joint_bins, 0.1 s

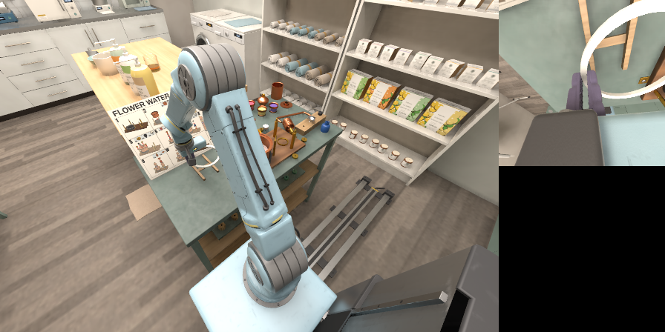R joints 10 32 10 107 -20 48 -7, 548 -17 86, 1 0 -100, 0 -100 0, 8. Torso joints 418. Base. Camera 0 134 643, 51 -43 -75, -65 -76 0

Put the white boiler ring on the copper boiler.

135 121 129 130 128 134 118 1 128 128 128 128
